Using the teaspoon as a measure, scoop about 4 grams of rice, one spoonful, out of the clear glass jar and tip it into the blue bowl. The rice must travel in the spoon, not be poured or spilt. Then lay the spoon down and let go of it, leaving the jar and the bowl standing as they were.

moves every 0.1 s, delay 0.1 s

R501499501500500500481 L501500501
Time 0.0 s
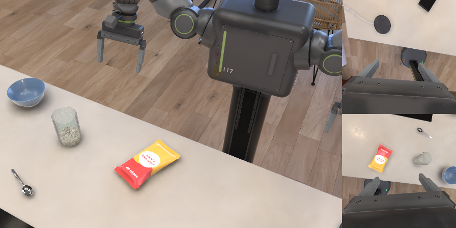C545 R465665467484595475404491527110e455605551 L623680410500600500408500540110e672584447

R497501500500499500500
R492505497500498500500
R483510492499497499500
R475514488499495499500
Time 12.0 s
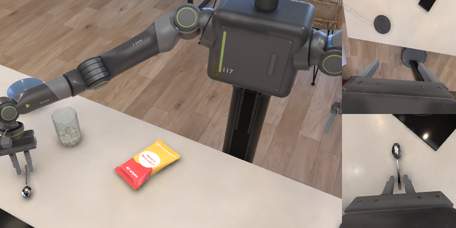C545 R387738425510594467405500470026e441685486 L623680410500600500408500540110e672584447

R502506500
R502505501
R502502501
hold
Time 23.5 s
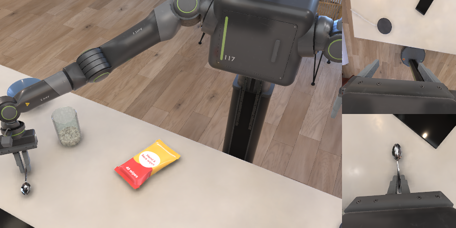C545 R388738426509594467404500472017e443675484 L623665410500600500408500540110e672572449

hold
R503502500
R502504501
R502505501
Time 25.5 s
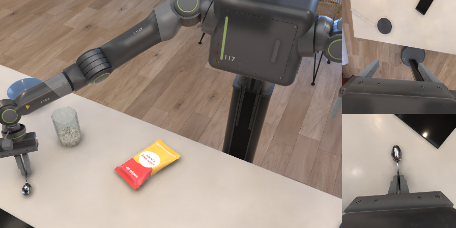C545 R388740425509594467404500473007e444674481 L623665410500600500408500540110e672572449

R502499502 L502499501
R502495502e501494498 L502495501e498494498
R502486502e501486497 L502487501e497486498
R502477501e500481499 L502479501e497479500
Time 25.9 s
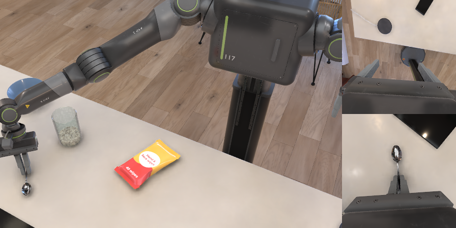C545 R388739425509594467404500473006e444674482 L623664410500600500408500540110e673571449

R503473502e500481501 L502475502e497478502
R503475502e500480500 L502477502e497478500
R502478502e501478497 L502480501e496478498
R502479501e501478496 L502481500e496478497
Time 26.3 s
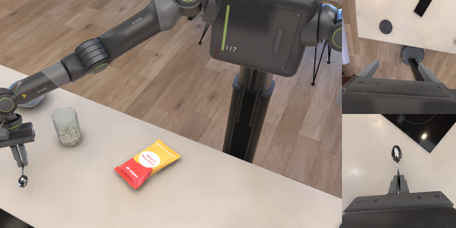C545 R388729425509594467404500473006e443666483 L623653410500600500408500540110e673563450

R502483500e502477493 L502485500e495478495
R502491501e502482492 L502493501e495485494
hold
hold
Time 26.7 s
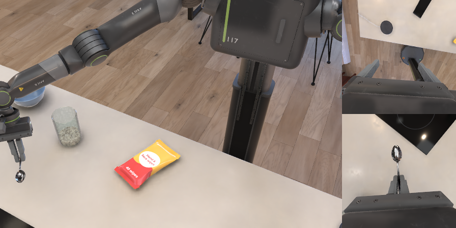C545 R388724425509594467404500473006e444658482 L623648410500600500408500540110e672555448

hold
hold
R504493504501504499500
R505487505502509497500
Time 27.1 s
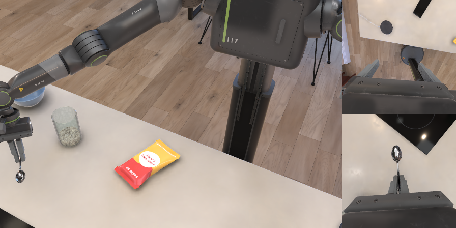C545 R388723425509594467404500474006e444658482 L623648410500600500408500540110e673555449

R507482507502513496500
R509478509502516496500
R510477511502517497500
R510477510502517497500
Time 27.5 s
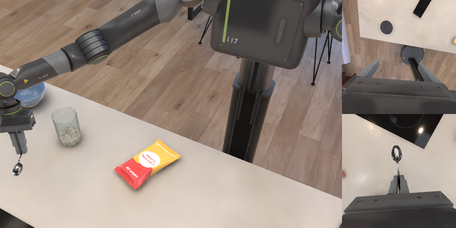C545 R391714428507595468400506498006e442665494 L623648410500600500408500540110e672555449

R512478510501517496500
R513478511501517497500
R514479513502517497500
R515480514502517497500
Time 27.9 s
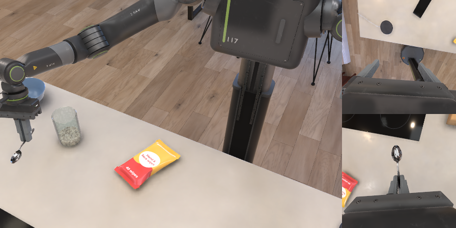C545 R395706432503595469403510521006e441666503 L623648410500600500408500540110e672555449

R516482515502517497500
R517484516501517497500
R518486517501517497500
R519487518502517497500
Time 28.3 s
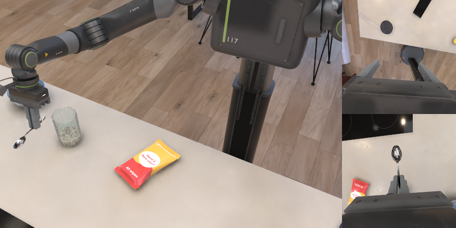C545 R403698439499596471414514548006e440665516 L623648410500600500408500540110e672555448

R520488519502517497500
R521490520502517497500
R521492521502518497500
R521494521502518497500
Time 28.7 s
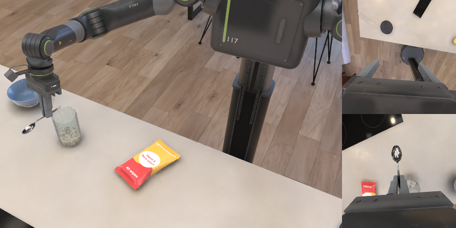C545 R411695446496597474428515567006e439662525 L623648410500600500408500540110e672555448

R522496522502517497500
R522498523502517497500
R523501523502517497500
R524504523503517497500
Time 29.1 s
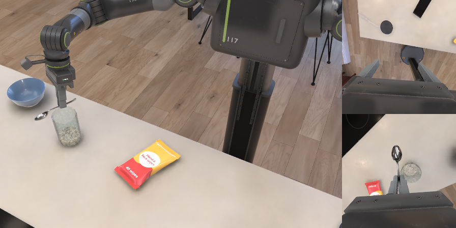C545 R421694456494597479449515585006e438656536 L623648410500600500408500540110e672555448

R524507523503516496500
R522509523503515496500
R518509519503512496500
R513507513502508497500
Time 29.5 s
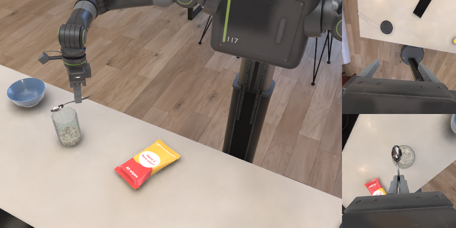C545 R431698465494599484471513595006e439651546 L623648410500600500408500540110e672555448

R507503507501504498500
hold
hold
hold
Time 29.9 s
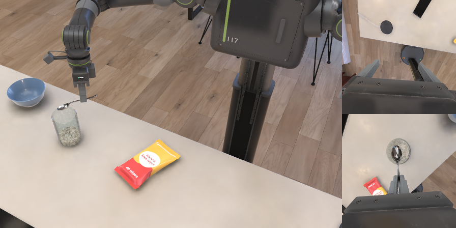C545 R433699467496599486477513596006e440650548 L623648410500600500408500540110e672555448

hold
R501499501
R500500500
hold
hold
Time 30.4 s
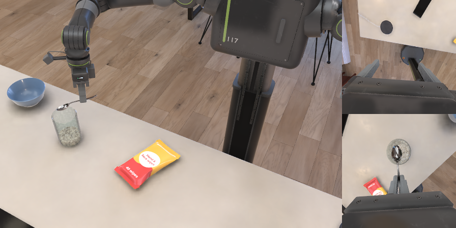C545 R432699467496599486476513596006e440650548 L623648410500600500408500540110e672555448

hold
R502498499502503496500
R501497497503505491500
R500497496503507488500
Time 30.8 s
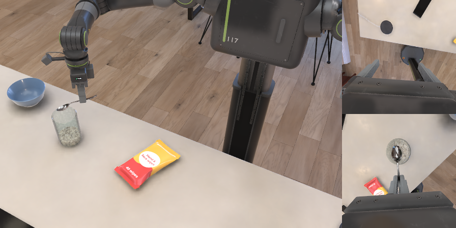C545 R433699466500599488480512597006e440652546 L623648410500600500408500540110e672555448

R500498495503509486500
R500499495503510485500
R499500495503510486500
R499501495502509486500
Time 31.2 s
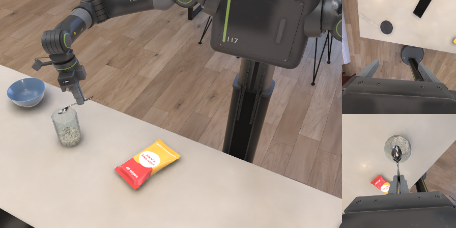C545 R432699464521597490496511599006e440656540 L623648410500600500408500540110e672555448

R498501495501510486500
R497502496501510487500
R497502496500510487500
R496503496499510486500
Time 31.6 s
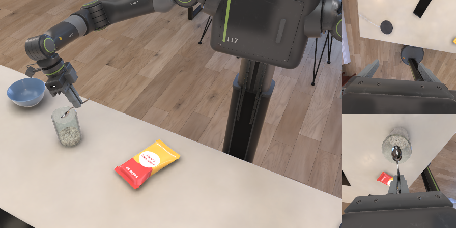C545 R430700461542590486515509598006e440661534 L623648410500600500408500540110e672555448

R496503497499510486500
R496504497499510486500
R495504497498511487500
R495505497497511487500
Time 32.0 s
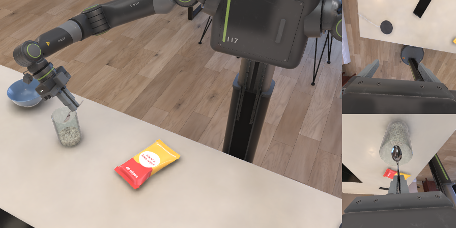C545 R427702460556580477530506595006e440663532 L623648410500600500408500540110e672555448

R495506499497510487500
R494507500496509486500
R493507500496509486500
R493509501496507487500
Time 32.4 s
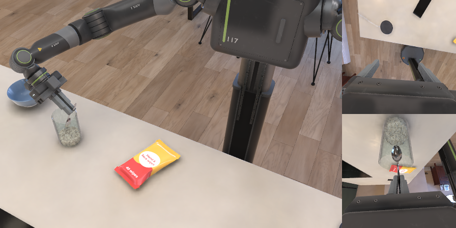C545 R424706459568563462547503588006e441666529 L623648410500600500408500540110e672555448

R493512502496505488500
R497515502497503493500
R500516501
R502515501501499502500
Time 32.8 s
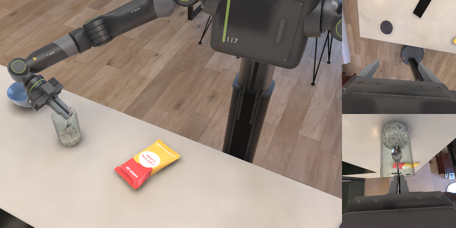C545 R421713460572553455552502586006e443670523 L623648410500600500408500540110e672555448

R501513501502499505500
R499512502504498508500
R498510503506496510500
R496506503507495513500
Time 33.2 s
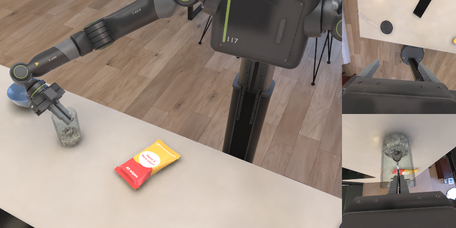C545 R421718460569560460549502587007e443671522 L623648410500600500408500540110e672555448

R495504503507495514500
R496498503506496511500
R499494502505497508500
R501492502504498506500
